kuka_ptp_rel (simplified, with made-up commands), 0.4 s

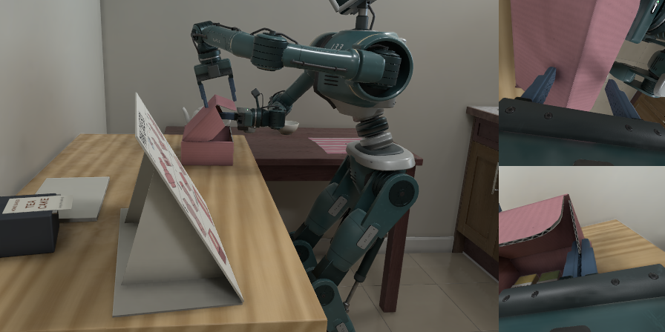R joints 32 41 -76 127 -51 -82 87, 463 -137 114, 100 -6 4, -6 -100 0, 2. L joints 97 6 -86 69 107 -103 -25, 460 -13 183, -24 0 -97, -97 0 24, 79. Torso joints 384. Base. Camera 578 1459 405, -14 -95 -28, -99 14 3

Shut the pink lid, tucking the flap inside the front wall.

R: PTP_REL {A1 -0.04, A2 0.01, A3 -0.01, A4 -0.13, A5 -0.03, A6 0.08, A7 0.12}
R: GRIP(0.5)
L: PTP_REL {A1 -0.39, A2 -0.41, A3 -0.19, A4 -0.45, A5 -0.24, A6 0.16, A7 -0.25}
L: GRIP(79.0)
